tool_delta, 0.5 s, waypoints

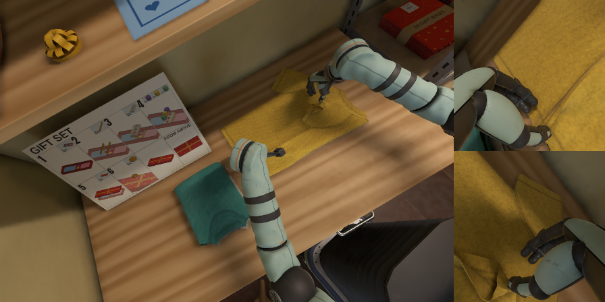R 201 622 420, 12 97 -21, -47 24 85, 28, tips 13 19 104, 18 60 105, 3 60 105. L -37 623 197, 13 97 -21, 47 -24 -85, 28, tips 13 -19 104, 18 -60 105, 3 -60 105. Base. Camera 655, -16 92 35, 99 17 0

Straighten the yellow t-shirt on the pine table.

R500540416468500500499t500500500i500500500m500500500 L502456414532499500499t500500500i500500500m500500500
